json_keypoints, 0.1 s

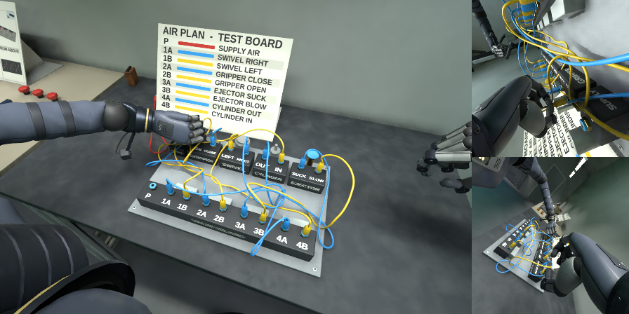R 453 -152 215, 5 42 -90, -18 89 41, 13, tips 17 27 106, 17 67 108, 6 43 74, -10 40 66, -22 39 60. L 514 331 84, 87 -20 -45, 23 97 0, 0, tips 17 -39 106, 19 -52 107, 7 -44 64, -9 -41 58, -21 -40 52. Base. Head 26 49. Camera 120 34 518, 59 29 -75, 44 -90 0
{"right": {"points": [446.8, -202.9, 323.7, 456.1, -166.8, 208.4, 450.0, -137.1, 222.1], "thumb": [17.3, 26.9, 106.1], "index": [17.3, 67.1, 107.9], "middle": [6.1, 43.3, 74.2], "ring": [-10.0, 40.2, 65.8], "little": [-21.5, 38.8, 59.8]}, "left": {"points": [409.2, 355.5, 137.5, 515.9, 340.9, 83.7, 511.4, 321.4, 83.8], "thumb": [17.4, -39.4, 105.7], "index": [19.2, -51.7, 107.4], "middle": [6.8, -44.1, 64.0], "ring": [-9.4, -40.8, 57.5], "little": [-21.2, -40.3, 52.0]}, "base": [0.0, 0.0, 0.000], "head": [0.452, 0.852]}

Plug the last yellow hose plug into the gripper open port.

{"right": {"points": [447.5, -202.9, 324.0, 456.7, -166.7, 208.8, 450.7, -137.1, 222.3], "thumb": [17.3, 26.8, 106.1], "index": [17.2, 66.8, 107.9], "middle": [6.0, 43.4, 74.4], "ring": [-10.0, 39.9, 65.3], "little": [-21.3, 38.8, 59.9]}, "left": {"points": [410.0, 355.8, 135.8, 516.8, 341.5, 82.0, 512.4, 322.0, 82.1], "thumb": [20.4, -57.4, 94.5], "index": [23.2, -34.1, 95.1], "middle": [6.8, -45.0, 63.0], "ring": [-10.4, -41.3, 57.0], "little": [-20.9, -40.5, 51.8]}, "base": [0.1, 0.0, 0.000]}
